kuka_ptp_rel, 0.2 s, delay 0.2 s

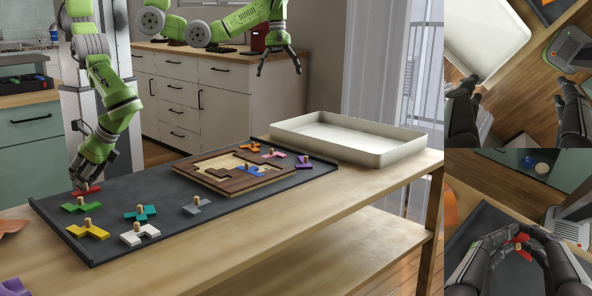R joints 28 -30 86 24 108 131 -3, 269 -411 47, -55 -18 -82, -30 95 0, 0, tips 18 -4 147, 18 9 147, -18 12 147, -18 -13 147. L joints 38 -28 88 57 122 155 111, 401 408 216, 9 -7 -99, -85 -52 -4, 126, tips 18 74 147, 18 -74 147, -18 -74 147, -18 74 147. Torso joints 773. Base. Camera 1186 -1064 484, -55 77 -32, 82 58 -2

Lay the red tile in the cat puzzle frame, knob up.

R: PTP_REL {A1 -1.30, A2 -1.16, A3 1.61, A4 3.59, A5 -5.53, A6 6.53, A7 -7.06}
L: PTP_REL {A1 -0.04, A2 0.06, A3 -0.17, A4 0.08, A5 0.05, A6 -0.08, A7 0.09}
